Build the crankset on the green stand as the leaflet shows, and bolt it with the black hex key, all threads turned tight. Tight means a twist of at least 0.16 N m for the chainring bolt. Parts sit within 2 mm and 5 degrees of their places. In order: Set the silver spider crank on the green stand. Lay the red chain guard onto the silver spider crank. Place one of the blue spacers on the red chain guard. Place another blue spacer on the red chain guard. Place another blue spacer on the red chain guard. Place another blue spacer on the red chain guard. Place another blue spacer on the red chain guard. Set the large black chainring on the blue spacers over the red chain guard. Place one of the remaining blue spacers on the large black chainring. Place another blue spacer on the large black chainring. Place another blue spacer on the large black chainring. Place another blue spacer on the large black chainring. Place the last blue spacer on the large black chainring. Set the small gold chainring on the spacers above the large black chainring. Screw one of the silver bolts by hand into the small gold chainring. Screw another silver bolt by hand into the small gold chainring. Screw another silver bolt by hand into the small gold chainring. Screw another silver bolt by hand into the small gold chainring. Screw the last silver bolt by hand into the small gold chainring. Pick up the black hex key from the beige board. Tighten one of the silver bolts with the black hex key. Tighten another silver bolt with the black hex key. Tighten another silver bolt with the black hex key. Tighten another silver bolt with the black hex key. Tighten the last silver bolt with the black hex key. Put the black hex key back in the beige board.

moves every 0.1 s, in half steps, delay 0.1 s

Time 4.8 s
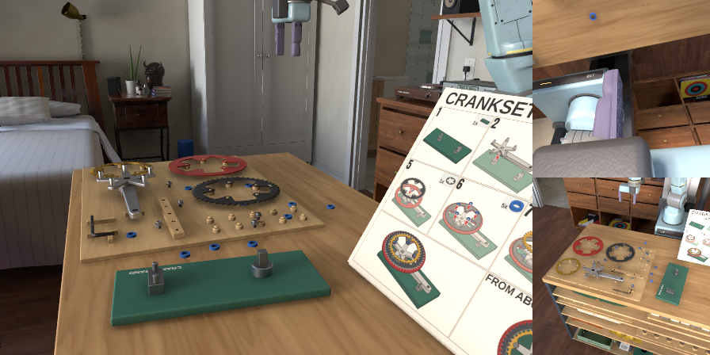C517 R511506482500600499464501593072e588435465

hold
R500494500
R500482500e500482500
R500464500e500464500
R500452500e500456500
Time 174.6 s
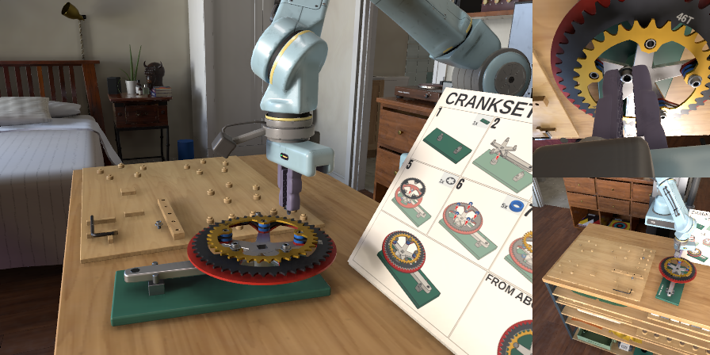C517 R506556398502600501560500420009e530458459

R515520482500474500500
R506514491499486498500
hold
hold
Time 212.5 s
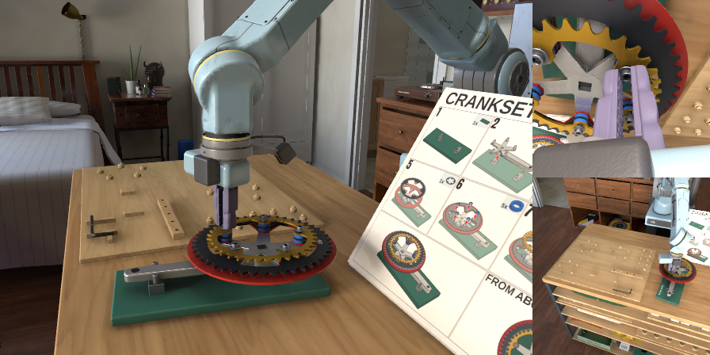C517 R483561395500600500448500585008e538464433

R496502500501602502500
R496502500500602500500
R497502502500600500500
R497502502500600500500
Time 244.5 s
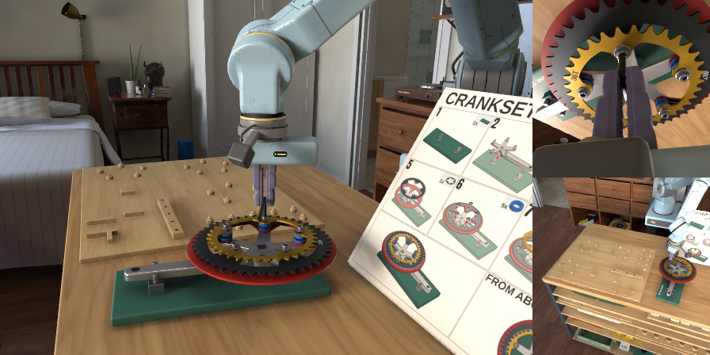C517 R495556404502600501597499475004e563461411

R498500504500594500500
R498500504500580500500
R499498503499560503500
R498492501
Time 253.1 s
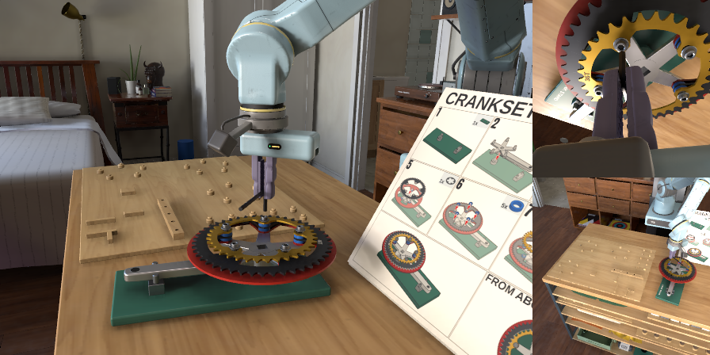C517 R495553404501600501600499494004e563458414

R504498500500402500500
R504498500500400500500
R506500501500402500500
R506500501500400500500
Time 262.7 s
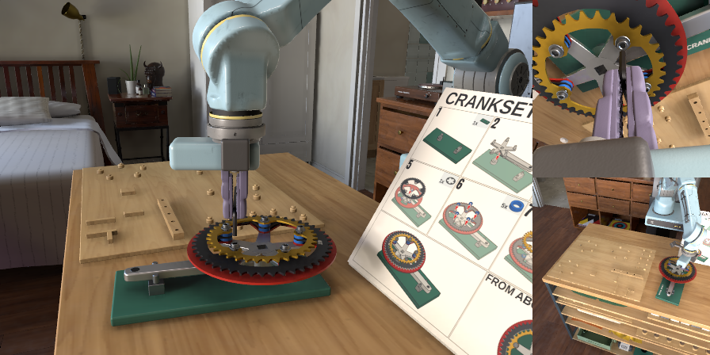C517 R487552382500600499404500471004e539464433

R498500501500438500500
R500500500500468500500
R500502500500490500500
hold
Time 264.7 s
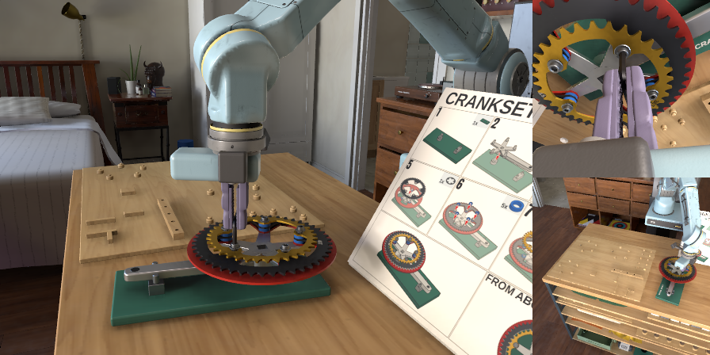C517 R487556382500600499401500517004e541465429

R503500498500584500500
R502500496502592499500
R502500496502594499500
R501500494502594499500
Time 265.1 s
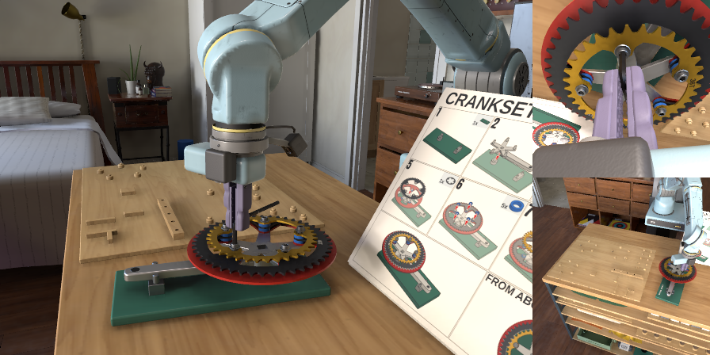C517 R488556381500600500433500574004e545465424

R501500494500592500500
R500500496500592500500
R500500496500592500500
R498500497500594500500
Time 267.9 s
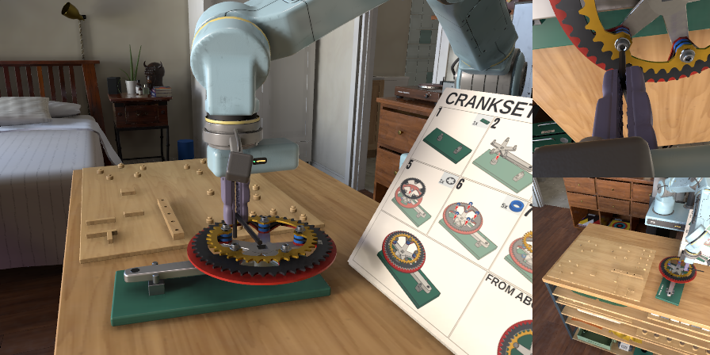C517 R487553379500600501585499552004e555470411

R504498502500402500500
R504500502500400500500
R504500502500400500500
R503500505500400500500
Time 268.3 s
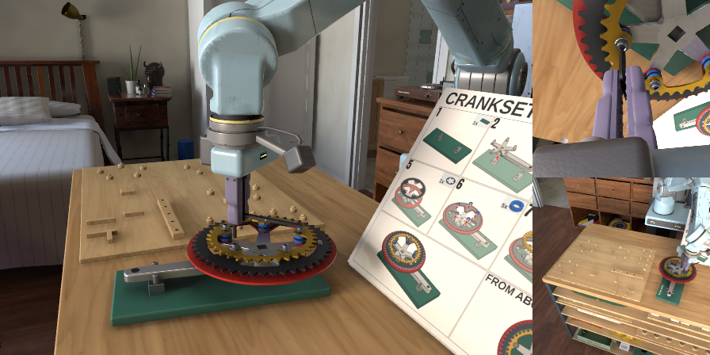C517 R488553379499600501527499596004e551466417

R503500505500400500500
R500498504500400500500
R500500504500402500500
R499500506500402500500
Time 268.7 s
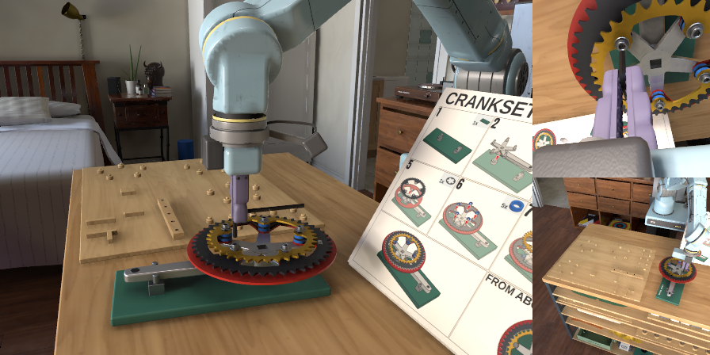C517 R488553380499600500454500589004e547464423

R499500506500402500500
R498500504500400500500
R498500504500400500500
R498500504498400501500
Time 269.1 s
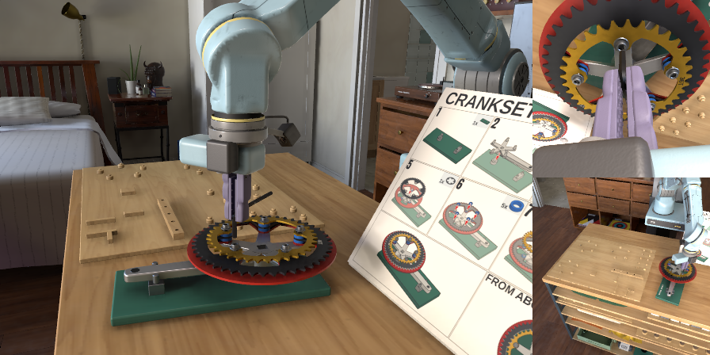C517 R488553381500600500406500534004e542463428

R497500502498400501500
R495500503500398500500
R494500501500398500500
R496500500500402500500
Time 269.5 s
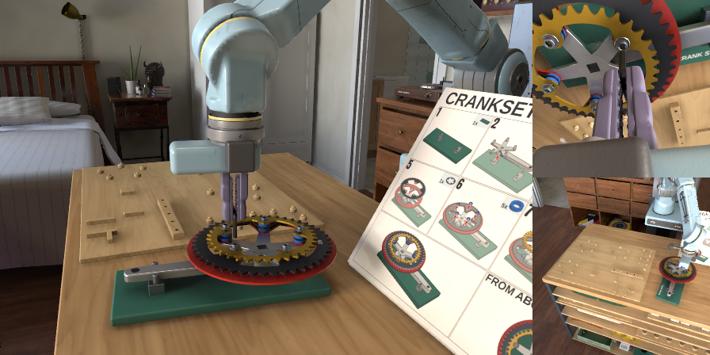C517 R487553382501600499408500460004e538464434

R494500499500400500500
R496500498500400500500
R494500499500402500500
R498500497500420500500
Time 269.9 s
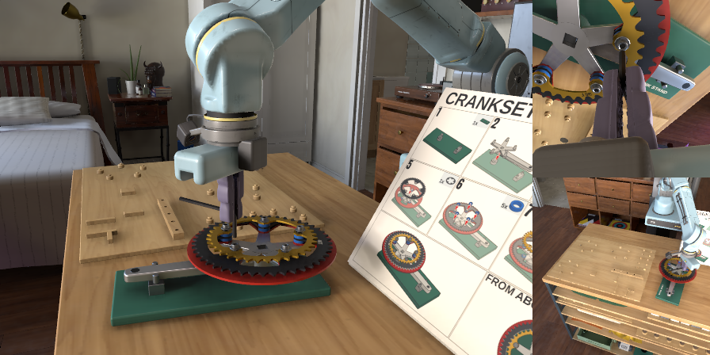C517 R486553381501600500467500406004e534467437

R498500497500440500500
R499500498499466498500
hold
hold
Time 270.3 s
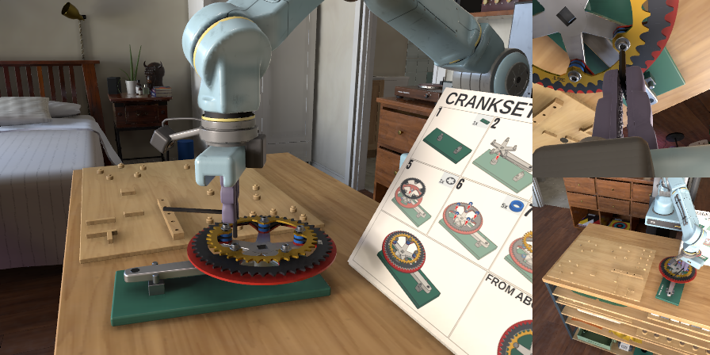C517 R485553381502600499488500401004e532469439

hold
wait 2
R500506500
R502512499501502502500
R502516499
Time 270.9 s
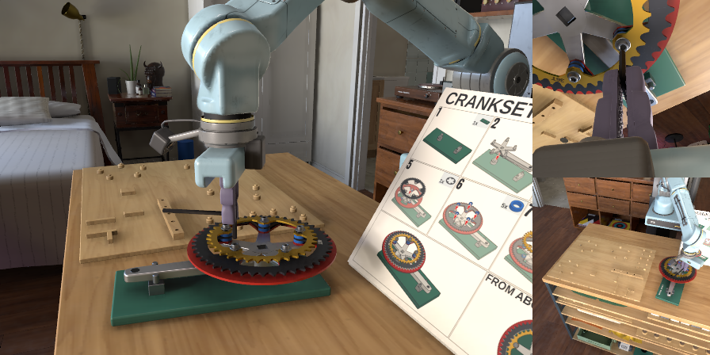C517 R486554381502600499487500401004e532469438

R502512499500502500500
R498506501500506500500
R500504500500514500500
R501500502500530500500
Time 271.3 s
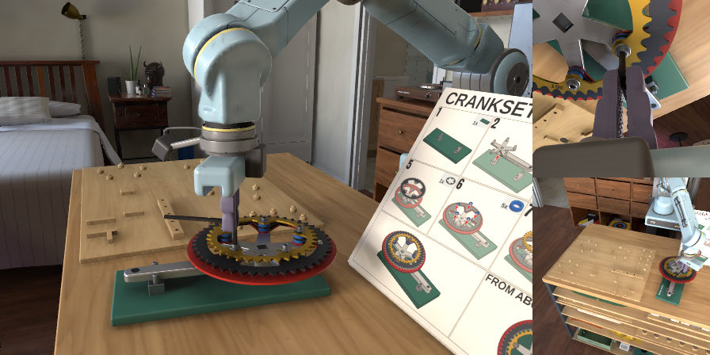C517 R486556381502600500479500402004e532470438

R501498502500550500500
R504498502500572500500
R504498502500590500500
R504498502500598500500
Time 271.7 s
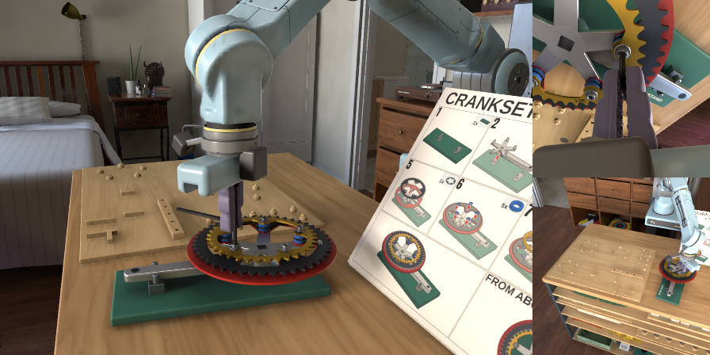C517 R486556382501600499436500423004e534468436

R506498501500600500500
R504498500500600500500
R506498499502600499500
R506498499502598499500
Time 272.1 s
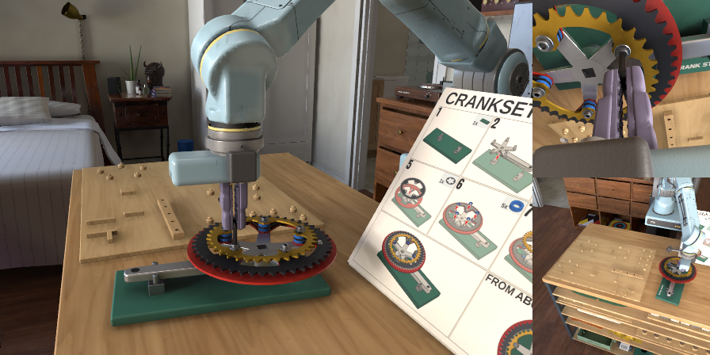C517 R487556382501600499401500488004e538465432

R505498497501598502500
R505498497501598502500
R504498495500598500500
R502498496499600498500
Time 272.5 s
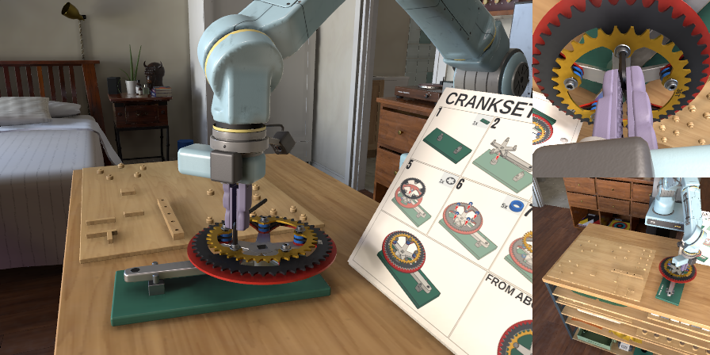C517 R488556381499600499419499558004e544464426

R502498496499598498500e525504468
R501500494502598499500
R501500494502600499500
R500500496500600500500
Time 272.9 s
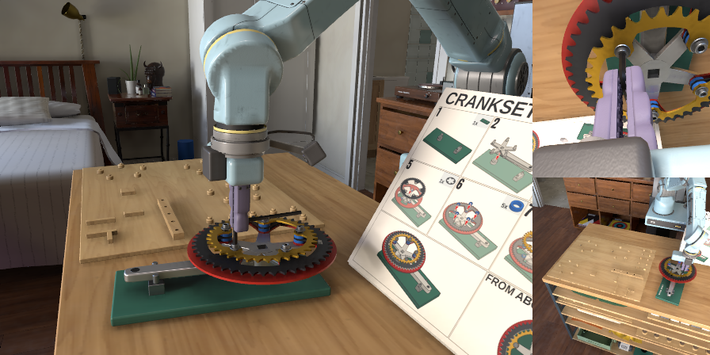C517 R488556380499600501479499598004e549466419

R500498496500600500500
R498498497500600500500
R498500497500598500500
R496498498500598500500
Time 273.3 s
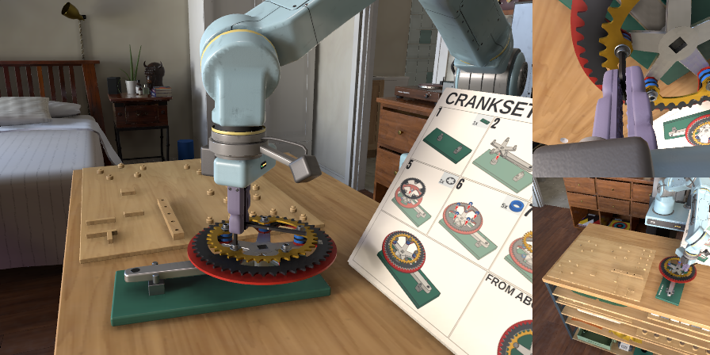C517 R487556379499600501559499581004e553469414

R496500498499598498500
R496500498499598498500
R494498499500598500500
R496498500500600500500
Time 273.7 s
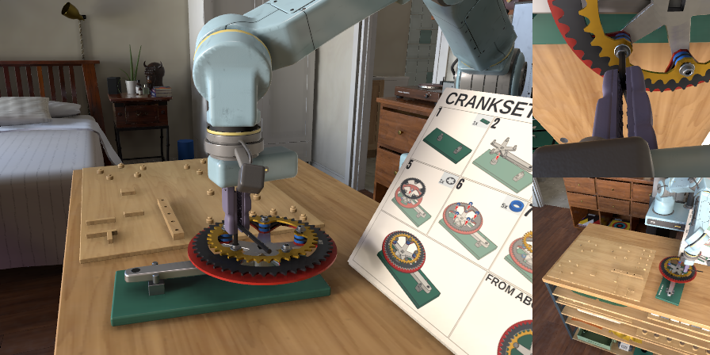C517 R487556379501600502596499529004e555473409

R496498500498600501500
R496500500498600501500
R497500502500596500500
R497498502500582500500
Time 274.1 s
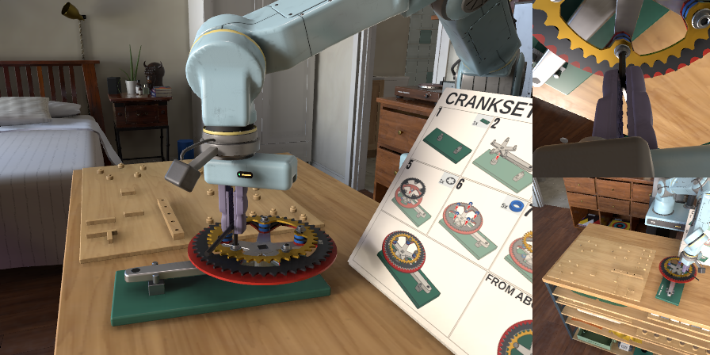C517 R485556379502600501586499449004e558477405

R498498501500560500500
R500490500
R500484500498498501500
R501482497498472501500
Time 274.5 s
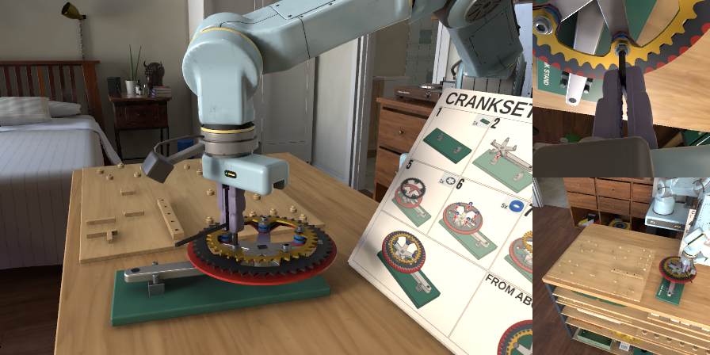C517 R485554379501600500577499436004e559478404

R500490500500450500500
R502494499502426499500
R503498498500408500500
R503500498500402500500
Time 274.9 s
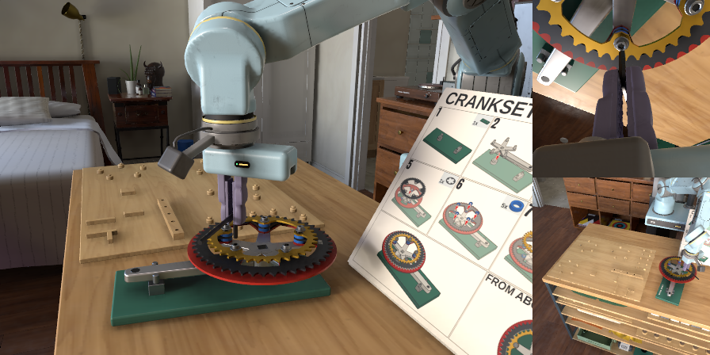C517 R486553379501600500598499483004e557474407

R504500500500402500500
R504500500500400500500
R507500500500398500500
R506500501500400500500
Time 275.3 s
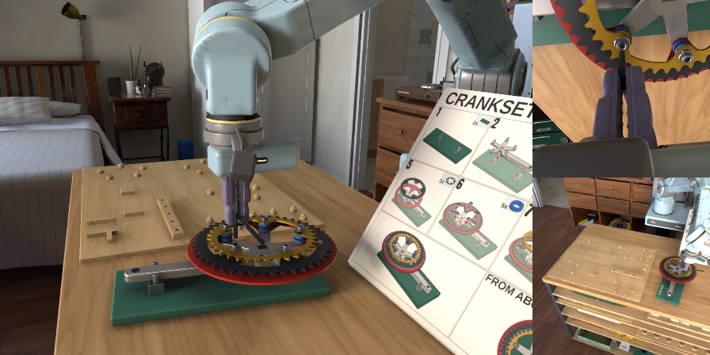C517 R487553379501600501584499554004e554470412

R504498502500400500500
R502498503500402500500
R504500502501402502500
R505500504501400502500e488486519
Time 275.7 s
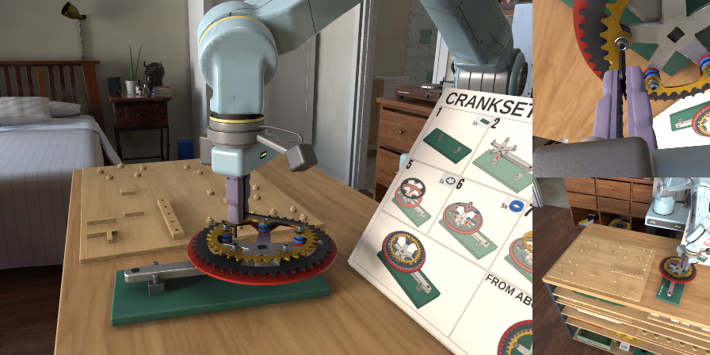C517 R488553379500600501524499597004e551466417

R503500505500400500500
R500500504500402500500
R499500506500400500500
R499500506500400500500
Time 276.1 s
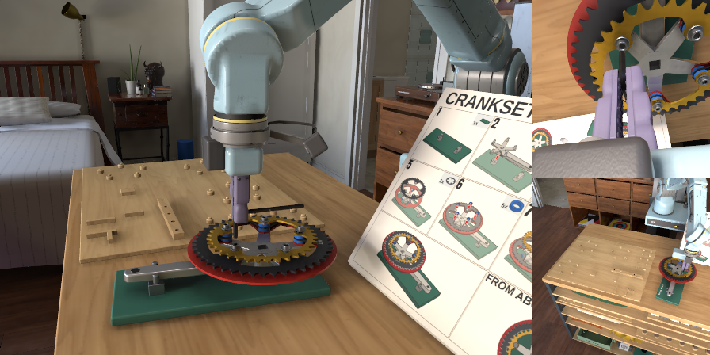C517 R488553380499600500451499587004e547464423

R499500506500402500500
R498500504500400500500
R498498504500400500500
R495498503500400500500
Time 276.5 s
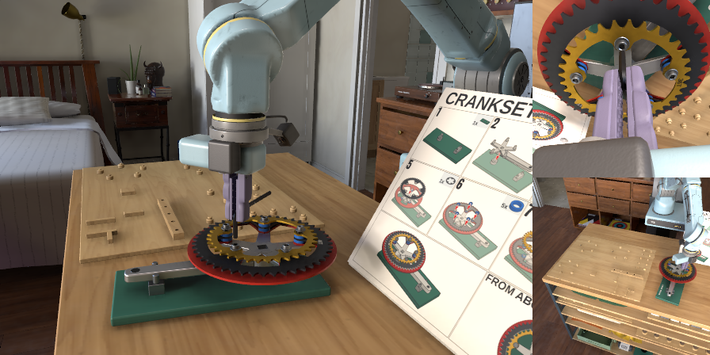C517 R488553381500600500405500530004e542463429

R495500503500400500500
R496500500500402500500
R496500500500400500500
R496500500499400498500
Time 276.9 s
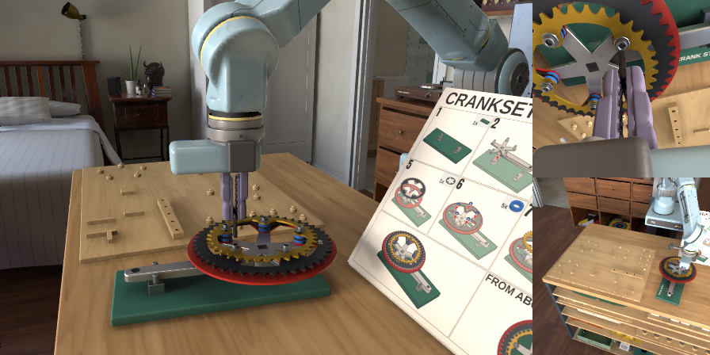C517 R487553382501600499414500449004e538464434

R494502499499398498500
R494500499498398501500
R496500498498402501500
R498500497500420500500
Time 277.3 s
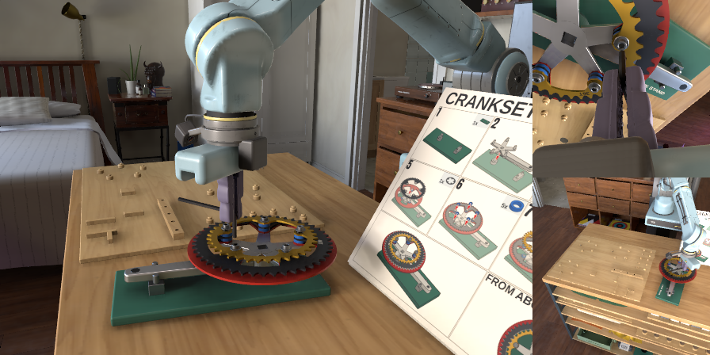C517 R486553381501600499462499407004e533467438

R498500497500438500500
R499500498500466500500
hold
R500500500
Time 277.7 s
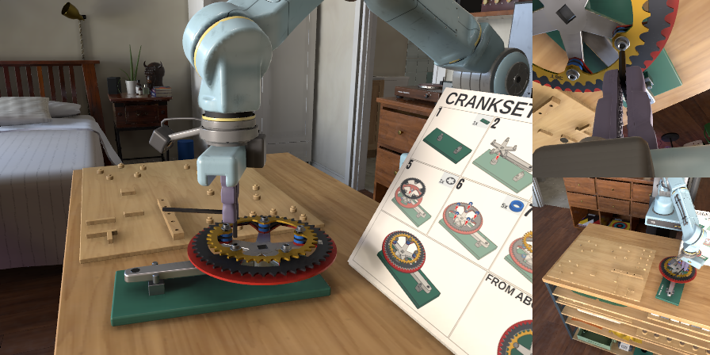C517 R486553381502600499491500400004e532468438

R502500499500500500500
hold
R500500500
R500504500
R500510500
R500514500
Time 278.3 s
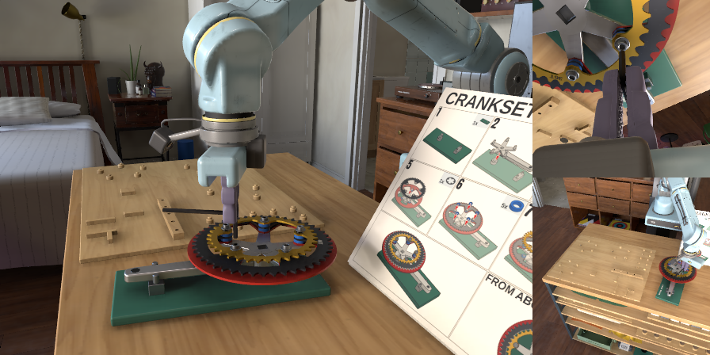C517 R486553381502600499491500400004e532469438

R500514500
R500510500500502500500
R500504500500508500500
R501500502500522500500
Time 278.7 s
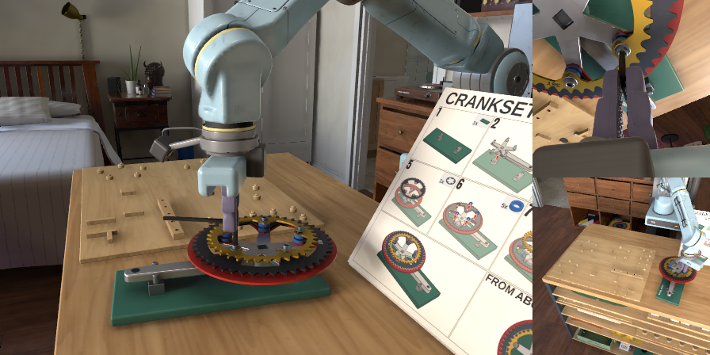C517 R486556381502600499489500401004e532470438

R501498502500540500500
R504500502500562500500
R504500502500582500500
R504500502500596500500
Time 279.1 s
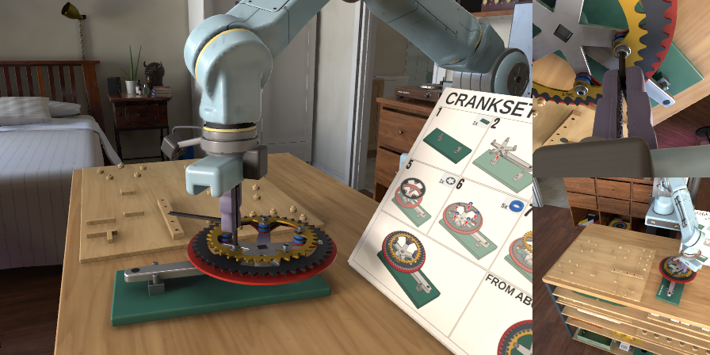C517 R486556381501600499455500411004e534468436

R506500501502602499500
R506500501502600499500
R506500501500600500500
R507500500500602500500
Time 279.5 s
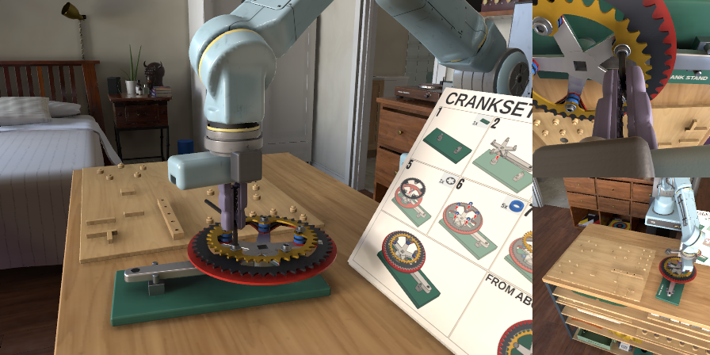C517 R487556382501600499406500466004e538465433

R506500499502602499500
R505500497502602499500
R505500497502602499500
R502500496502600499500
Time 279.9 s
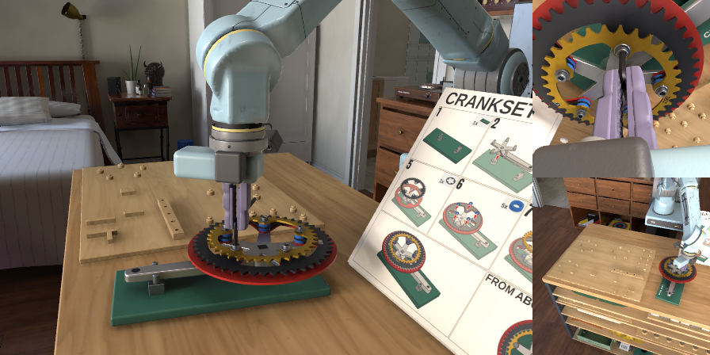C517 R488556381499600499409500541004e543464427

R502500496500602500500e527504464
R502500496500600500500
R501500494502602499500
R500500496502602499500
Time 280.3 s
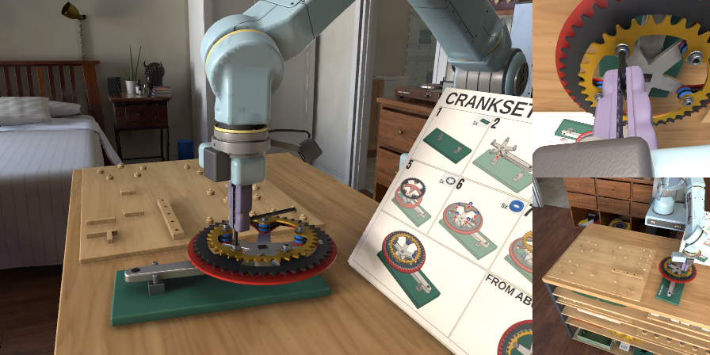C517 R488556380499600500462500593004e548466420

R500500496500600500500
R500500496500600500500
R498500497499600498500
R498500497499602498500
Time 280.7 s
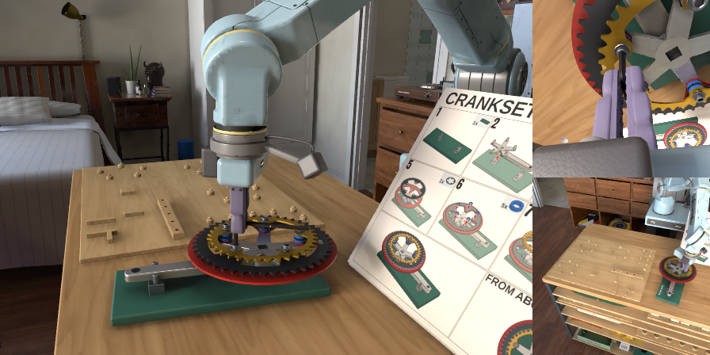C517 R488556379499600501536499593004e552468414

R496500498500600500500
R496500498502600499500
R497500499499602498500
R497500499500602500500
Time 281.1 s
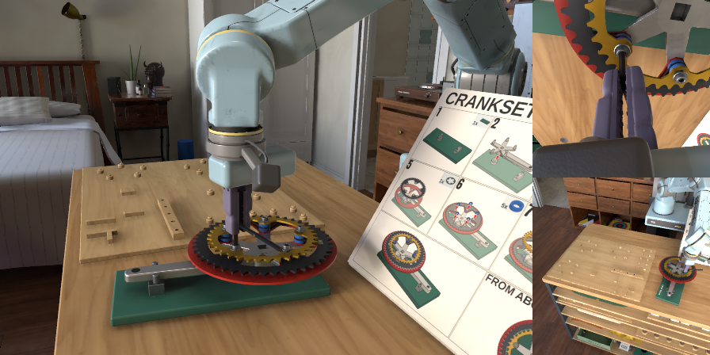C517 R487556379501600502590499543004e555473409

R496500500500602500500
R497500502500600500500
R497500502500602500500
R498500501500590500500
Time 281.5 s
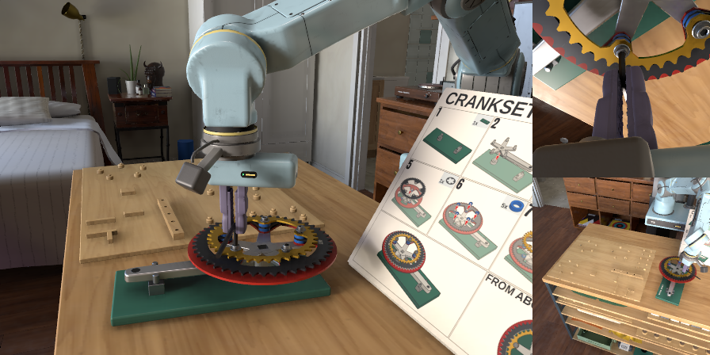C517 R486556379502600501591499459004e558478405

R499500503500572500500
R499496503498544501500
R500488500498512501500
R502482499500482500500
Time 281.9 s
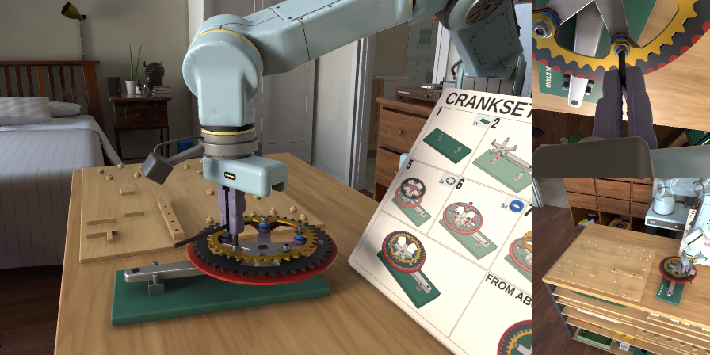C517 R485556380502600500571499430004e559479403

R502482499500460500500
R502492499500438500500
R502496499500416500500
R503500498500404500500
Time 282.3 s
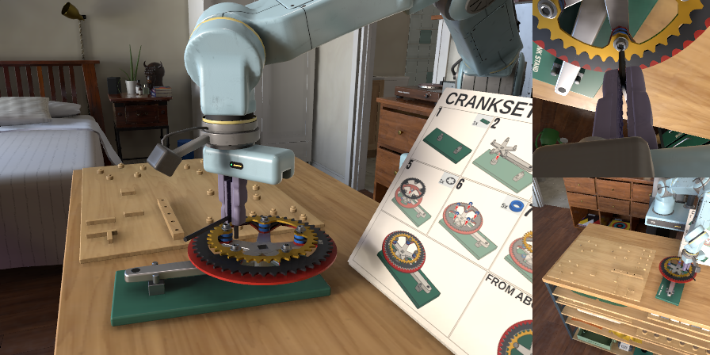C517 R486553379501600501591499459004e558475406

R503500498500400500500
R503500498500402500500
R504498500500402500500
R506500501500400500500e492484517
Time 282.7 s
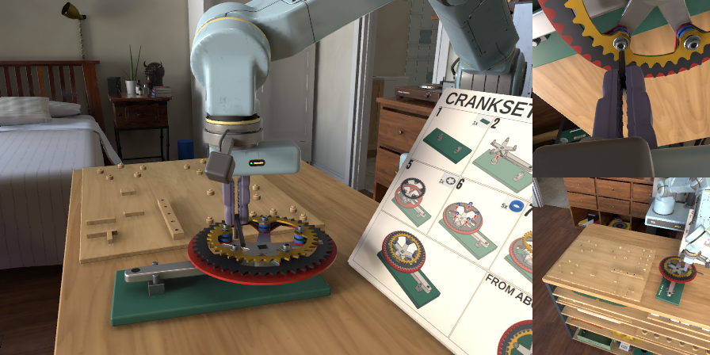C517 R487553379501600501595499532004e555470411

R506500501500400500500
R506500501500400500500
R502498503500402500500
R503500505500400500500
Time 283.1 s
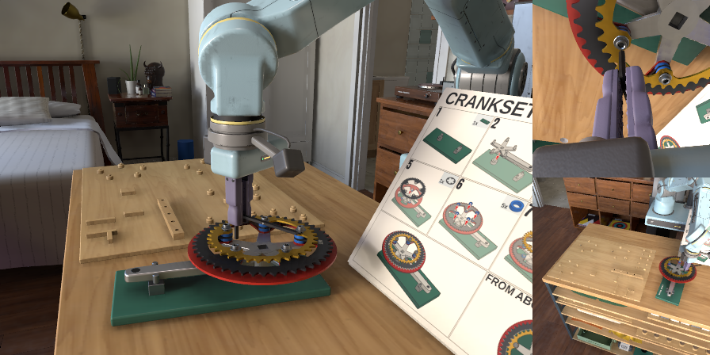C517 R488553379500600501547499588004e552467415

R503502505500400500500
R501500506500400500500
R500498504500400500500
R500500504500400500500
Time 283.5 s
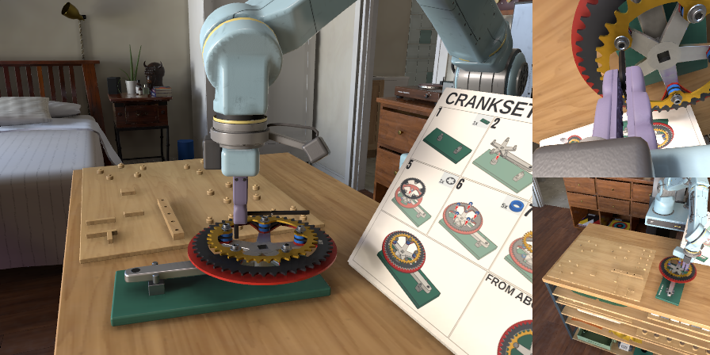C517 R488553380500600500475500597004e548464421

R499500506500398500500
R498500504498400501500
R498498504498398501500
R496498505500402500500
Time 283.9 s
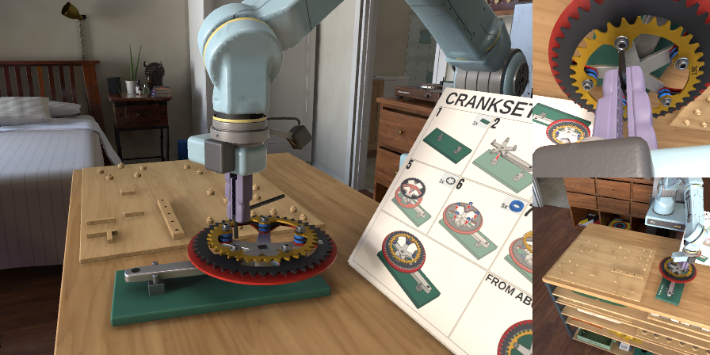C517 R488553381500600499410500544004e543463428

R495500503500402500500
R496502500500400500500
R496500500500398500500
R496500500498400501500
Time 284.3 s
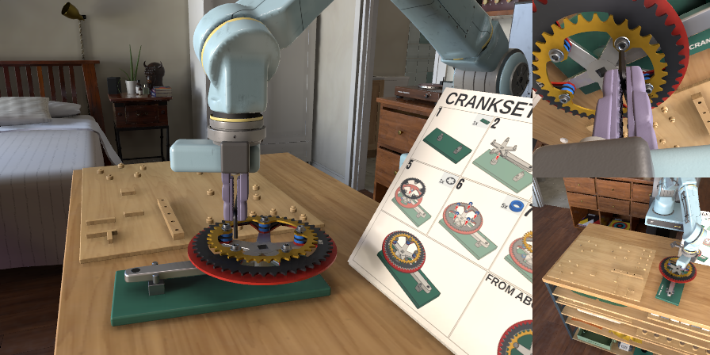C517 R487553382501600499404500471004e539464433

R496500500498402501500
R494500499500402500500
R495500496500400500500
R496500498500410500500
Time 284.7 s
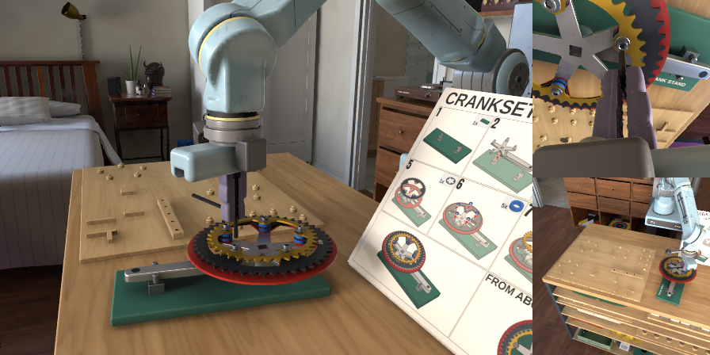C517 R486553381501600499442500419004e534467437

R499500498500428500500
R499500498500454500500
R499500498500478500500
hold
